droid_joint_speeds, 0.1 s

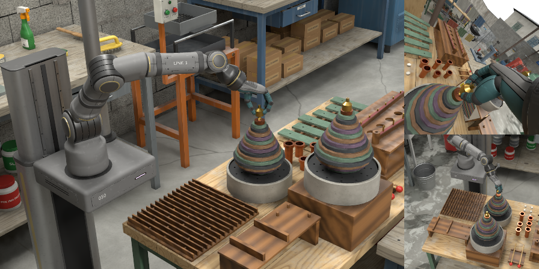R joints 14 36 77 90 -58 41 35, 455 372 271, 9 12 -99, 72 68 15, 18, tips 13 23 105, 20 54 105, 5 53 105. Torso joints 579. Base. Camera 1501 -949 1089, -62 63 -47, 73 68 -4

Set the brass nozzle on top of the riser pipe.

[0.00, 0.00, 0.00, 0.00, 0.00, 0.00, 0.00, 0.96, 0.000, 0.000, 0.000, 0.000, 0.000, 0.000, 0.000, 0.000, 0.000, 0.000, 0.000, 0.000, 0.00]
